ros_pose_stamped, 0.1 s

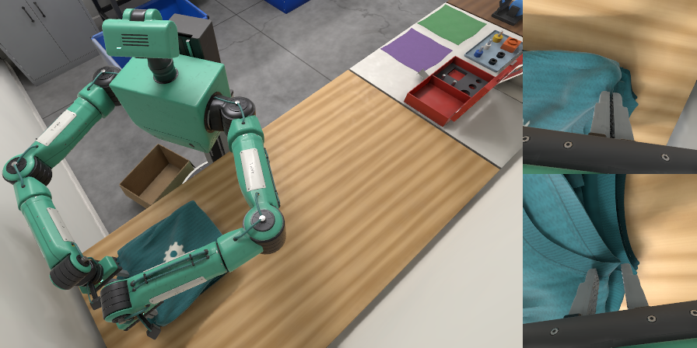R 632 39 902, -17 9 -98, 86 -47 -20, 28. L 682 217 962, 1 -1 -100, 87 -50 1, 2. Base. Camera 650 608 1900, -46 -24 -86, -36 93 -7
right_pose: {position: {x: 0.6321, y: 0.0393, z: 0.9020}, orientation: {x: -0.857, y: -0.505, z: 0.052, w: 0.085}}
right_gripper: {position: 0.0283}
left_pose: {position: {x: 0.6821, y: 0.2175, z: 0.9624}, orientation: {x: 0.865, y: 0.501, z: 0.002, w: 0.005}}
left_gripper: {position: 0.0020}
base: {forward: 0.0000, left: 0.0000, turn_left: 0.000}

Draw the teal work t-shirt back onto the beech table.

right_pose: {position: {x: 0.6285, y: 0.0409, z: 0.9025}, orientation: {x: -0.857, y: -0.505, z: 0.052, w: 0.085}}
right_gripper: {position: 0.0226}
left_pose: {position: {x: 0.6822, y: 0.2173, z: 0.9624}, orientation: {x: 0.865, y: 0.501, z: 0.002, w: 0.005}}
left_gripper: {position: 0.0005}
base: {forward: -0.0002, left: 0.0001, turn_left: 0.000}
